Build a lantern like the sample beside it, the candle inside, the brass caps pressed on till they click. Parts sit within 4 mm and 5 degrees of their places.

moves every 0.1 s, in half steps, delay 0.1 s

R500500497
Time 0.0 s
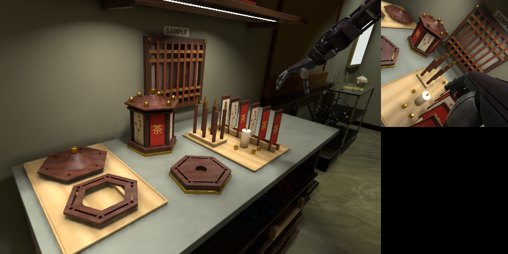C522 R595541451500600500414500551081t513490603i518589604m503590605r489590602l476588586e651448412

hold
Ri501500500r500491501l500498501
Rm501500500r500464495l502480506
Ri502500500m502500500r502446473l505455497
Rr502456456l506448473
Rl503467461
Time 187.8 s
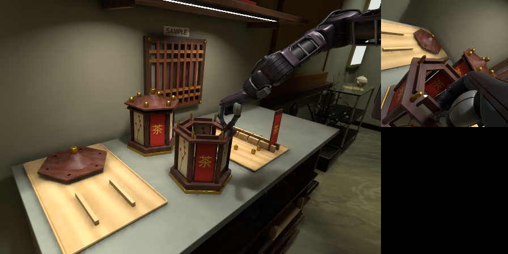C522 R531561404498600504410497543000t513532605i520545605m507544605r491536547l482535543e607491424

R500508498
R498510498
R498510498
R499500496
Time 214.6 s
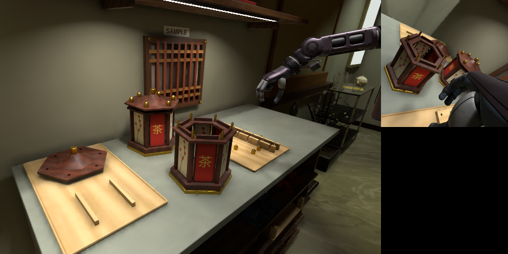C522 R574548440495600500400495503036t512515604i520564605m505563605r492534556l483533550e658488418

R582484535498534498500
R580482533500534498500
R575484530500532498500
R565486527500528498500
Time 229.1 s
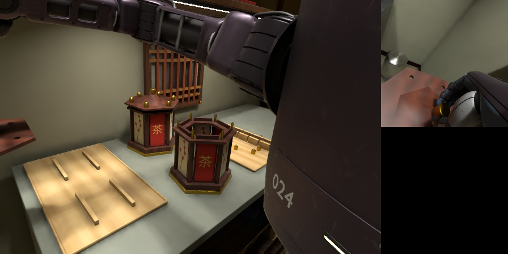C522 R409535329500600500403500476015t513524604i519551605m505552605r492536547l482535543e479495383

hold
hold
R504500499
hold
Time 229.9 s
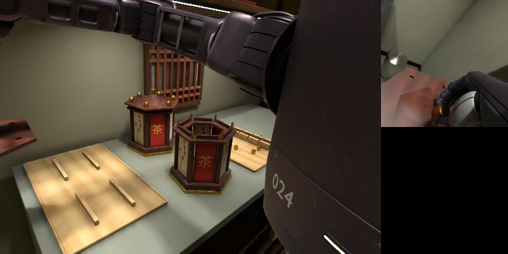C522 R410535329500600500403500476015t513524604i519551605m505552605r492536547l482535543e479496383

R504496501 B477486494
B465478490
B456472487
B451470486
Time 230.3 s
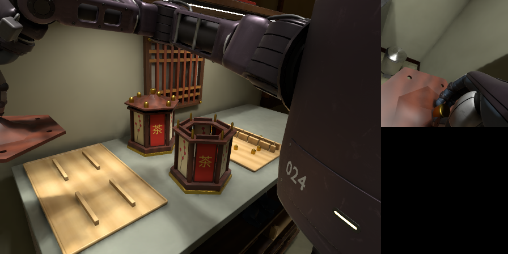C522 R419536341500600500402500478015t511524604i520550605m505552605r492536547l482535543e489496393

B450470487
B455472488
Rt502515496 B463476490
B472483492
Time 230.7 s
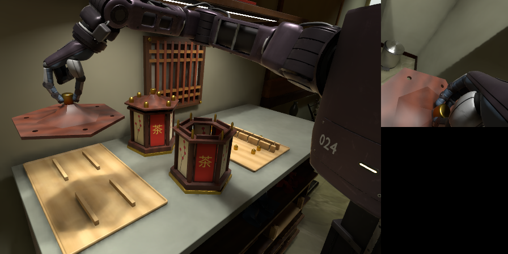C522 R440535365500600500402500482015t511524604i520550605m505552605r492536547l482535543e510496412

B485491496
B493495498
B489492497
B477484493
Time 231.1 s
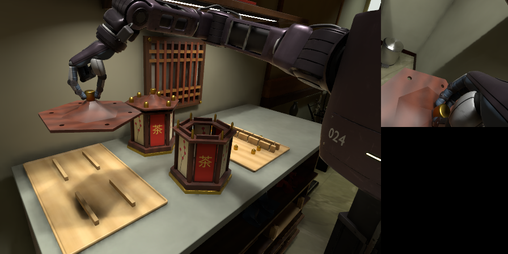C522 R446535371500600500401500483015t511524604i520550605m505552605r492536547l482535543e518495420

B465476489
B457470487
Rt503515495 B453467486
B452467486
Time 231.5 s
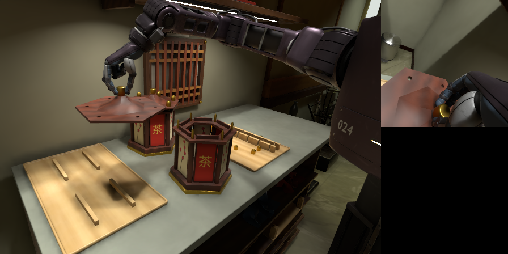C522 R462535390500600500401500487015t511524604i520550605m505552605r492536547l482535543e534496434

B456470488
B464475490
B474482492
B487491496
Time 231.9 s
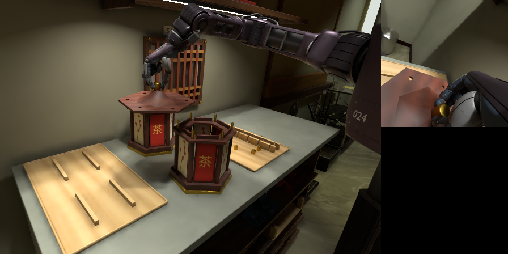C522 R480535409500600500400500490015t512524604i520550605m505552605r492536547l482535543e554496451

B494495498
B489491496
B477482493
B465473490
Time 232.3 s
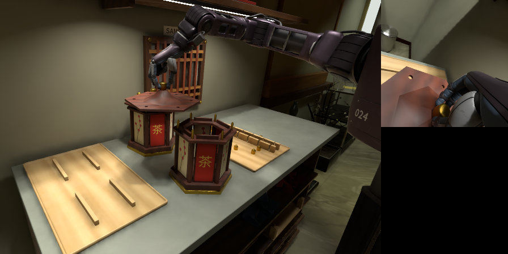C522 R483536412501600501400501491015t512524604i520550605m505552605r492536547l482535543e560495456

B457467487
B454464486
B454464486
B458467488
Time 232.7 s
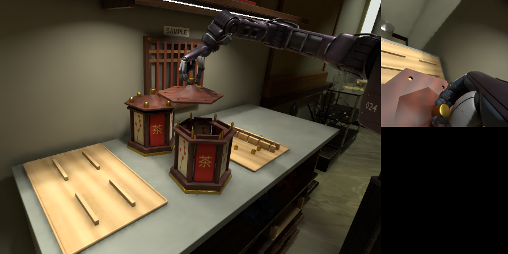C522 R505535436500600500400500495015t512524604i520550605m505552605r492536547l482535543e581496473

B465473490
B476481492
B488491496
hold
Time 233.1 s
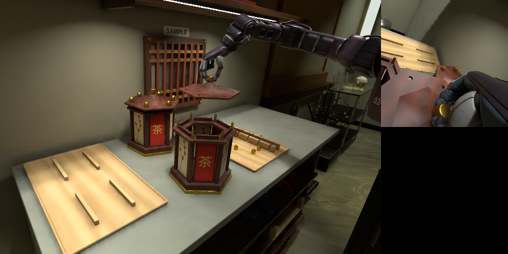C522 R521535451499600500400499498015t512524604i520550605m505552605r492536547l482535543e598496487

hold
hold
hold
hold
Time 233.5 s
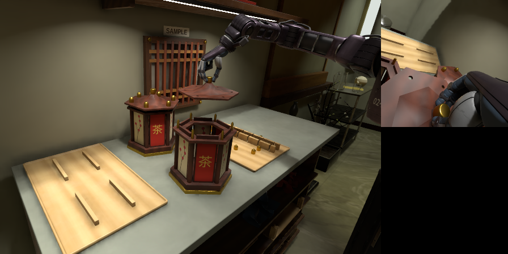C522 R519536449500600500400500498015t512524604i520550605m505552605r492536547l482535543e599496488

hold
hold
hold
hold
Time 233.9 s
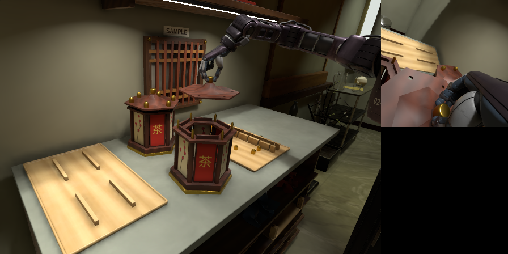C522 R519535450500600500400500498015t512524604i520550605m505552605r492536547l482535543e599496488

hold
R503498492500496500500
R502498484500490500500
R499500472500480500500
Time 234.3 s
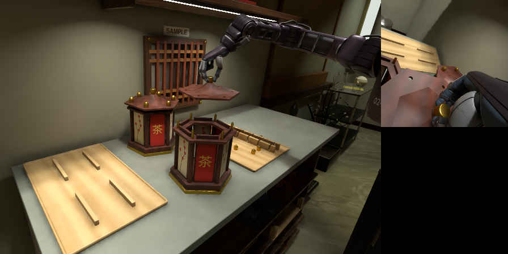C522 R520535449500600500400500496015t512524604i520550605m505552605r492536547l482535543e599496488

R497502464500472500500
R497502458500468500500
R496502451501464502500
R497504449501464502500
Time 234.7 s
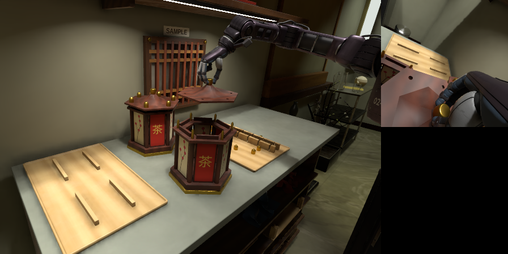C522 R518536442500600500403500476015t512524604i520550605m505552605r492536547l482535543e597496486

R498504451500464500500
R496502451500464500500
R496502451500462500500
R496504451498462501500
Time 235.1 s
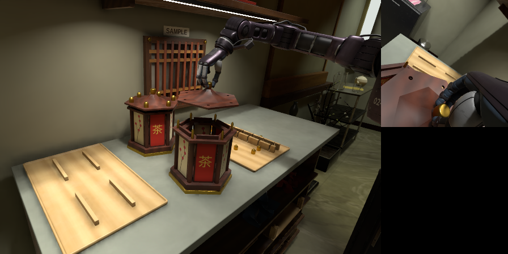C522 R517538432500600501413500450015t512524604i520550605m505552605r492536547l482535543e592497483

R498504451498464501500t502515496i498490497m500492497e476498480
R498504451500464500500
R498504451500464500500
R499510452500464500500
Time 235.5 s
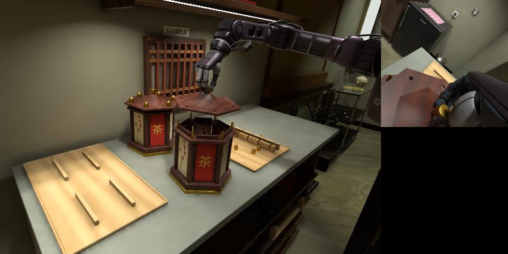C522 R516539422500600500430500428015t512523604i520549605m505551605r492536547l482535543e586497478

R498516455500464500500
R499524463500470500500
R501528473500478500500
R502526484
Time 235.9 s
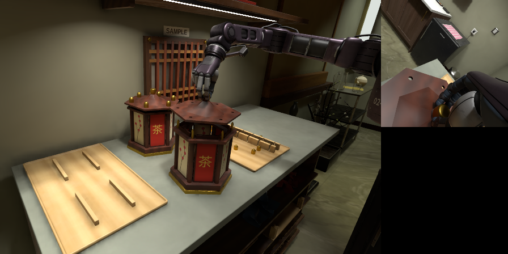C522 R515544413500600500449500414015t512523604i520549605m505551605r492536547l482535543e579500473

R502522495501496502500
R504514498
hold
hold
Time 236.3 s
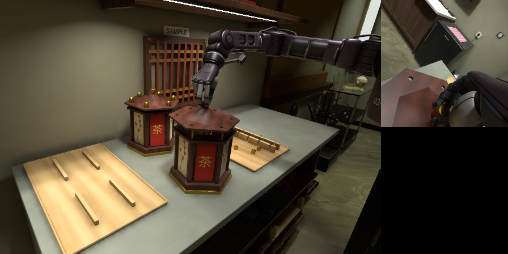C522 R515548412500600500452500412015t512523604i520549605m505551605r492536547l482535543e578503472

hold
R503498497499500498500
R507498497498498496500
R507500497498496496500
R505502498
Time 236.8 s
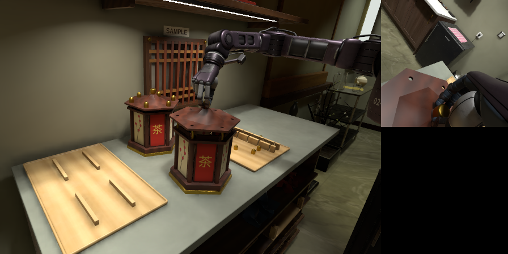C522 R516548412501600499453500412015t512523604i520549605m505551605r492536547l482535543e578503472

R503504497499500498500
R503506497
R503508497
R504508498
